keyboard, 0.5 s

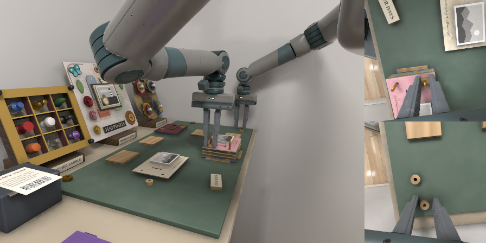R 305 269 1120, -1 100 0, -81 0 58, 32. L 101 231 716, 0 100 0, -94 0 35, 18. Base. Camera 295, 1 22 98, 100 -3 0

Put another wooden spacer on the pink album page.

R> x19 L> s1 z11
